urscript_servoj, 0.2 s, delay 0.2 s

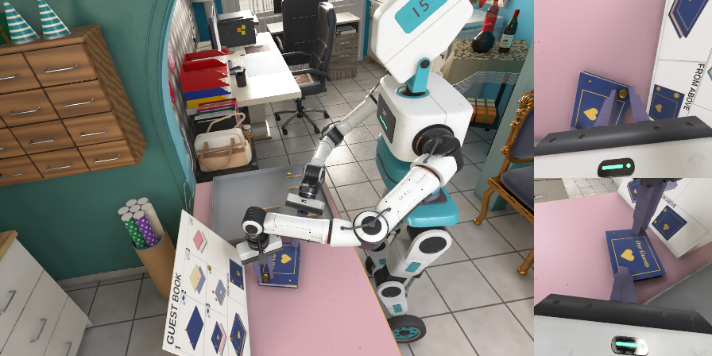R joints 52 -4 -73 78 -139 52 11, 481 250 38, 32 66 -69, 90 -43 0, 0. L joints 67 39 -58 57 -114 94 123, 584 379 39, 1 0 -100, 93 36 1, 27. Torso joints 385. Base. Camera 463 980 917, 9 -78 -62, -99 -3 -11
servoj([0.9135, -0.0722, -1.2659, 1.3587, -2.4307, 0.9125, 0.1845]) # right
rq_move(255) # right
servoj([1.1741, 0.6831, -1.0046, 0.9967, -1.9933, 1.6453, 2.1440]) # left
rq_move(201) # left
set_torso([0.385])
set_base([0.000, 0.000, 0.0000])

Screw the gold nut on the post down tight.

servoj([0.9133, -0.0732, -1.2681, 1.3520, -2.4281, 0.9162, 0.1828]) # right
rq_move(254) # right
servoj([1.1372, 0.6551, -0.9074, 0.9836, -2.0701, 1.6850, 2.8171]) # left
set_base([0.000, 0.000, -0.0001])
